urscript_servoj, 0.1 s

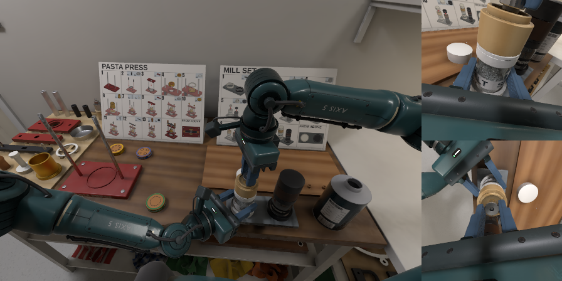R joints 84 51 -77 125 -88 99 166, 363 -180 155, 0 0 -100, 100 -6 0, 24. L joints 75 9 -123 104 -47 -39 -56, 363 -182 55, 34 -92 -18, -94 -35 1, 51. Torso joints 340. Base. Camera 111 -22 498, 74 -20 -64, -26 -97 0
servoj([1.4663, 0.8930, -1.3513, 2.1744, -1.5424, 1.7205, 2.9042]) # right
rq_move(198) # right
servoj([1.3130, 0.1645, -2.1490, 1.8179, -0.8209, -0.6742, -0.9721]) # left
rq_move(137) # left
set_torso([0.340])
set_base([0.000, 0.000, 0.0000])

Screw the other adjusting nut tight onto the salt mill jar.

servoj([1.4625, 0.8938, -1.3535, 2.1750, -1.5470, 1.7171, 2.9063]) # right
rq_move(255) # right
servoj([1.3108, 0.1658, -2.1482, 1.8181, -0.8260, -0.6749, -0.9708]) # left
rq_move(159) # left
